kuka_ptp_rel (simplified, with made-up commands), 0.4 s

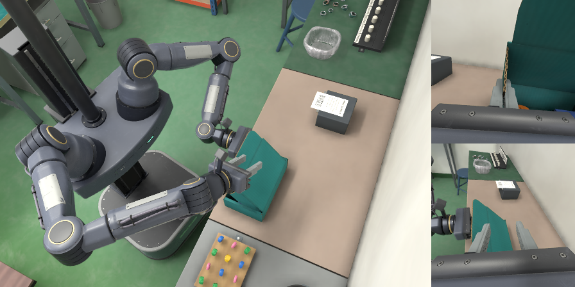R joints 18 74 67 80 -41 38 116, 560 128 242, 9 86 -50, 97 4 24, 46. L joints 66 96 48 117 -41 -81 108, 537 254 91, 97 24 1, 24 -97 5, 2. Torso joints 579. Base. Camera 851 -248 1179, -38 34 -86, 79 61 -10

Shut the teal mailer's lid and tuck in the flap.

R: PTP_REL {A1 -2.83, A2 2.76, A3 0.37, A4 -7.42, A5 1.37, A6 9.44, A7 -6.36}
L: GRIP(0.2)
